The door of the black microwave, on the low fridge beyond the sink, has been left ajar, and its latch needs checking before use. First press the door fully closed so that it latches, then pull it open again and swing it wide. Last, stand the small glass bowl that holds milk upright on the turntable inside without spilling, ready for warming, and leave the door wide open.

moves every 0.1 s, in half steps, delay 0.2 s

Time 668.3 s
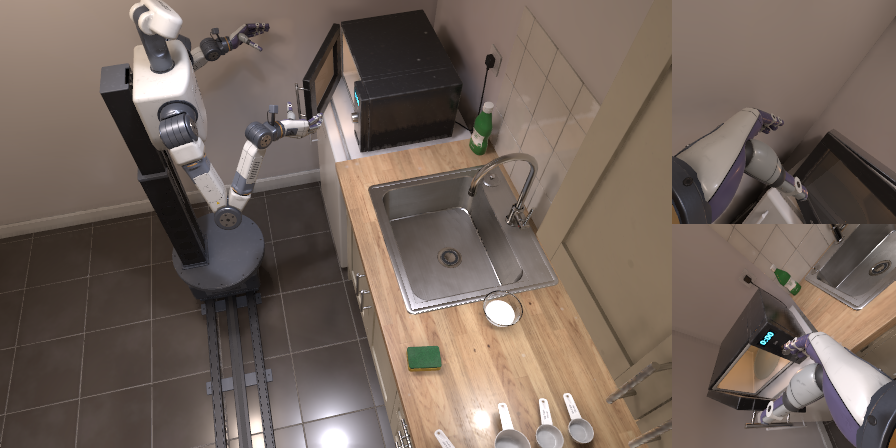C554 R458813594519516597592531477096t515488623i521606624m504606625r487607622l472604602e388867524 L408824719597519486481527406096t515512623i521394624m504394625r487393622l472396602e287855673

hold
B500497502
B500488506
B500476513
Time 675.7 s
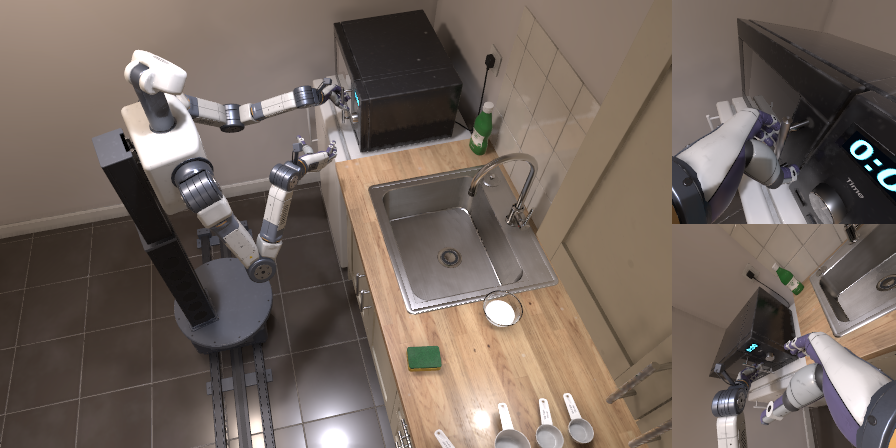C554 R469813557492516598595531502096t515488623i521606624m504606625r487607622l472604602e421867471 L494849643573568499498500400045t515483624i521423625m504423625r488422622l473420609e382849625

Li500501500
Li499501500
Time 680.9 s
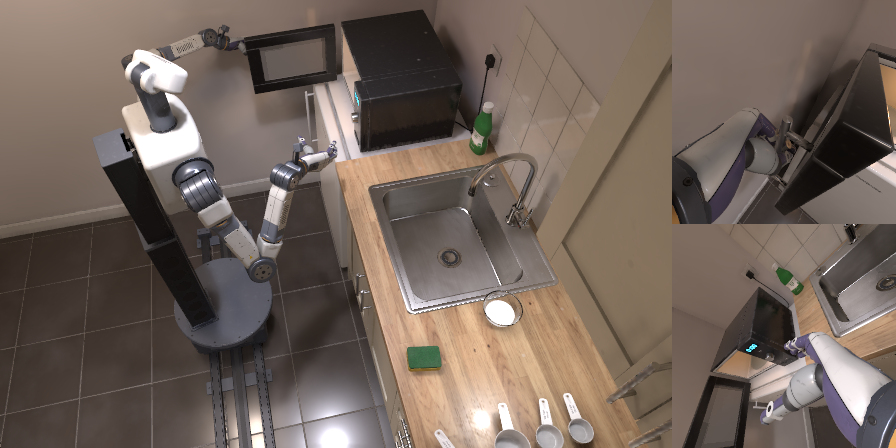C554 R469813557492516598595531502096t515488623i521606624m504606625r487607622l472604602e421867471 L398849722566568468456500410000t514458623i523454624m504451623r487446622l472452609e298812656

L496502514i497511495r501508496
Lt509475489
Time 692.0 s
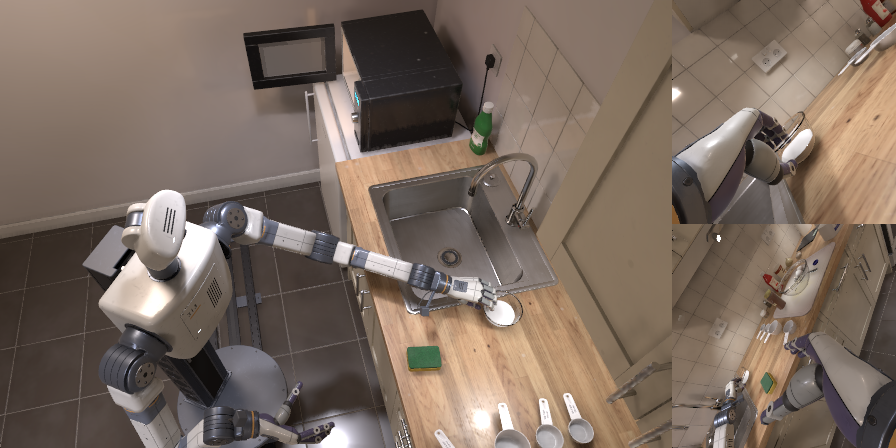C554 R474813340571516569563531428096t515488623i521606624m504606625r487607622l472604602e377867322 L598863429565576493429564529027t515475624i521433625m504433625r487432622l473429609e474844472

Lt500497500i500506500m500505500r500505500l500505500
Lt500497500i500506500m500505500r500505500l500506500
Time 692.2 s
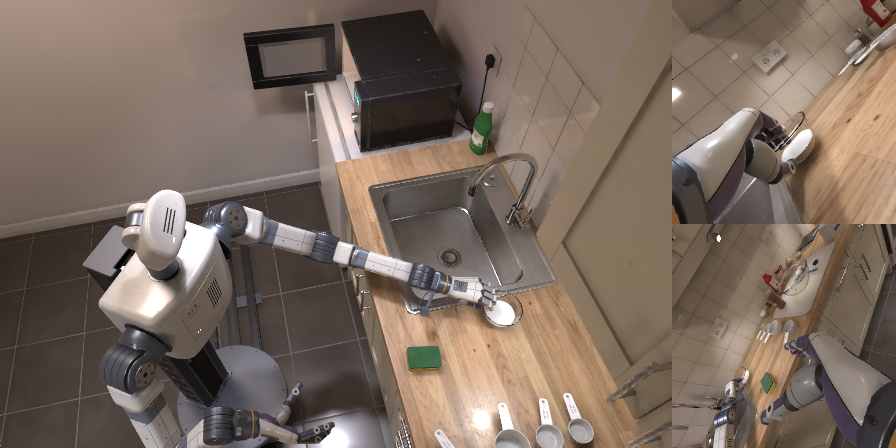C554 R474813340571516569563531428096t515488623i521606624m504606625r487607622l472604602e377867322 L598863429565576493429564529022t515473624i521436626m504437625r487435622l473433609e474844472

Lt500496500i500506500m500505500r500505500l500506500
Lt500501500i500506500m500506500r500505500l500506500
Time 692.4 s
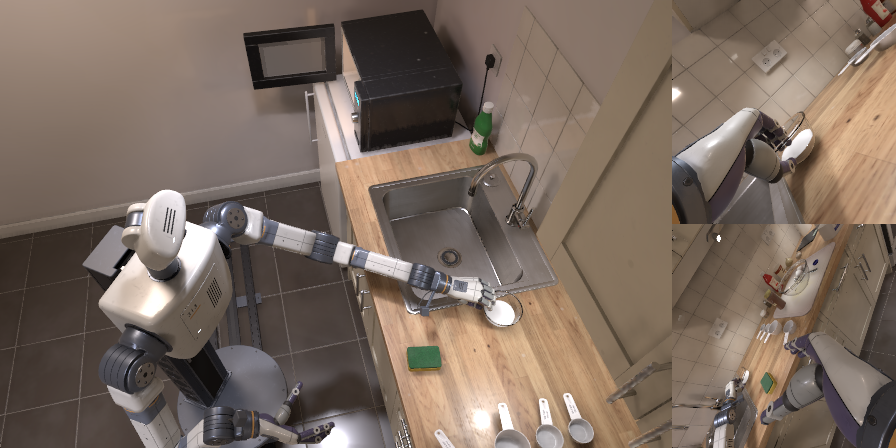C554 R474813340571516569563531428096t515488623i521606624m504606625r487607622l472604602e377867322 L598863429565576493429564529016t515471624i521441626m504440626r487439622l473437610e474844472

Li500506500m500506500r500501500l500506500
Li500506499m500506499l500506500
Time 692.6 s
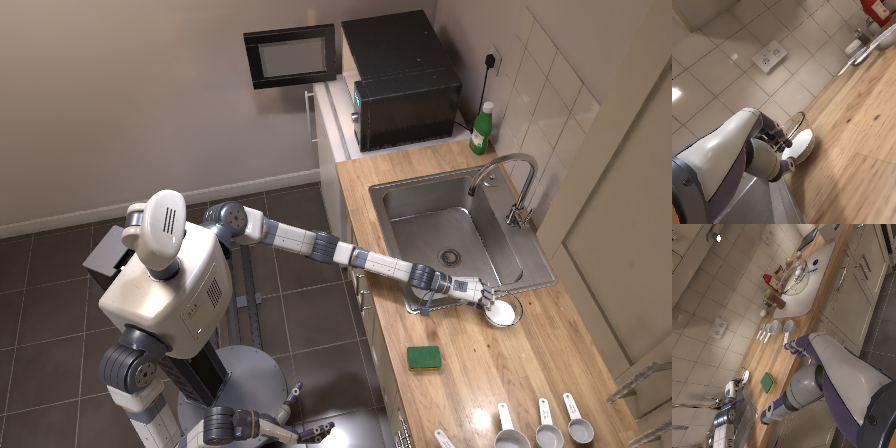C554 R474813340571516569563531428096t515488623i521606624m504606625r487607622l472604602e377867322 L598863429565576493429564529012t516470624i521443626m504443626r487440622l473440610e474844472

Lt500494499i500503498m500501499r500502499l500507500
Lt501480495i499509496m500502498r501503499
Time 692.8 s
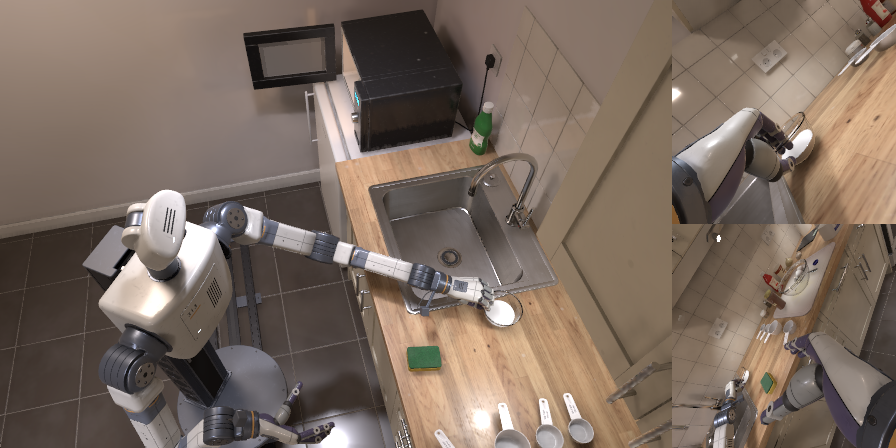C554 R474813340571516569563531428096t515488623i521606624m504606625r487607622l472604602e377867322 L598862429565576493429564529010t515472624i521447626m504447625r487441622l472444610e474844472

Lt503467487i499514493m500505496r501504498
Lt505462481i499520490m501509495r501505498l501503499
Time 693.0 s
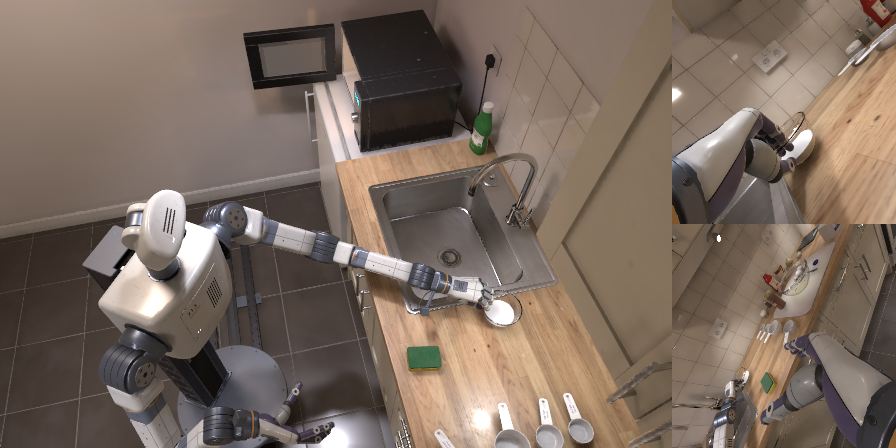C554 R474813340571516569563531428096t515488623i521606624m504606625r487607622l472604602e377867322 L598862429565576493429564529006t515469624i521449625m504448625r487442622l472446610e474844472

L502500499t504465481i498521488l502503499
L502494499t503468483i497522489m501509496l502505499
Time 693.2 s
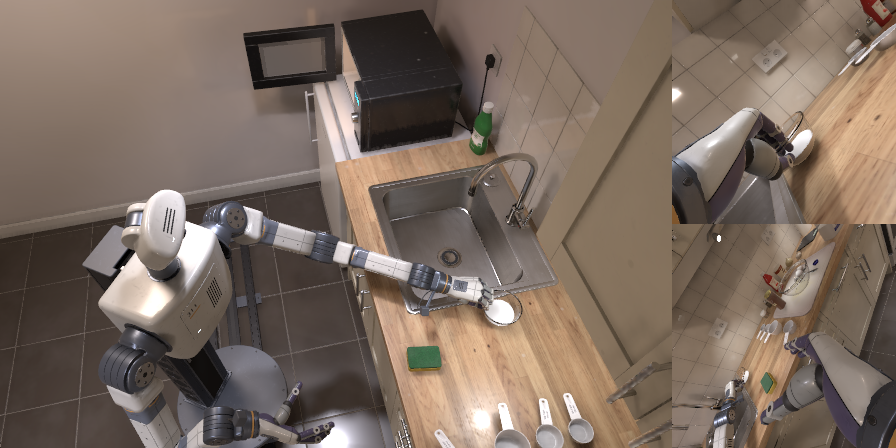C554 R474813340571516569563531428096t515488623i521606624m504606625r487607622l472604602e377867322 L598863429565576493429564529000t516464623i522449625m504449624r488444621l471447610e474844472

L500484500t501476489i499519491m500507497r500502499
L500470500t501477490i498518492
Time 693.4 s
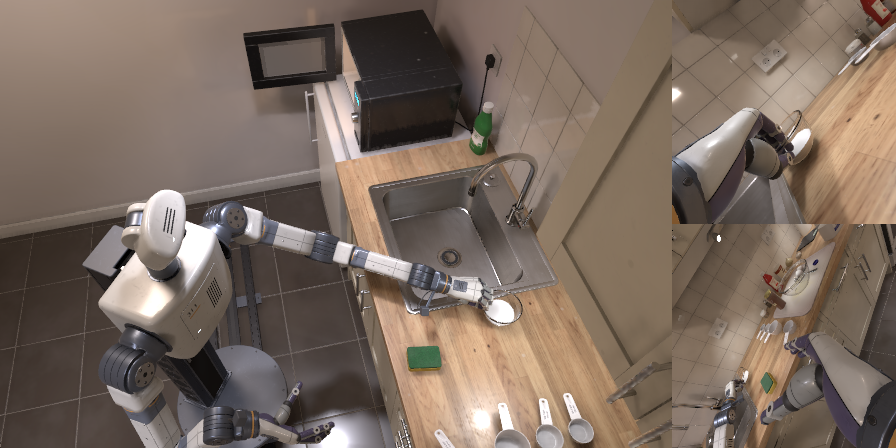C554 R474813340571516569563531428096t515488623i521606624m504606625r487607622l472604602e377867322 L598863429565576493428563529000t517463623i521449625m505449624r488444621l471448610e474844472

L493458501t502472487i498520490l500500499
L478450502499502498500t503468484i498521489m500508496r500503499l500499500
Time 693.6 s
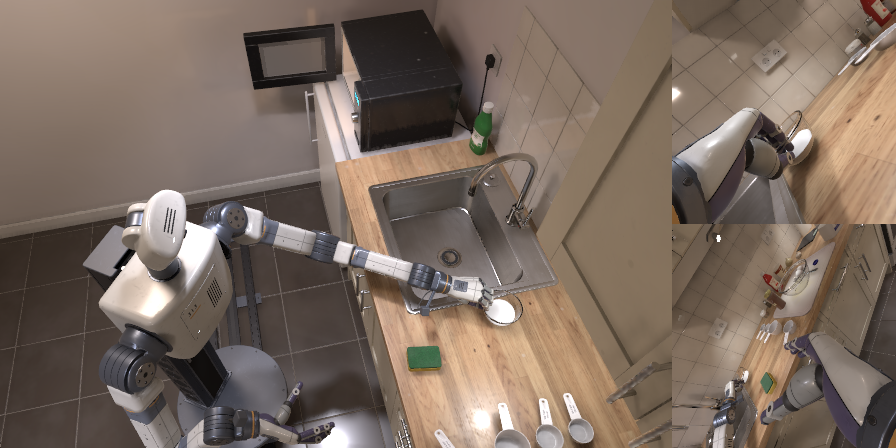C554 R474813340571516569563531428096t515488623i521606624m504606625r487607622l472604602e377867322 L598861429564576493428563529000t517464623i521449625m505450624r488444621l473452609e475844473

L461452506499504498500t503464481i497523488m500509495
L442456509499506498500
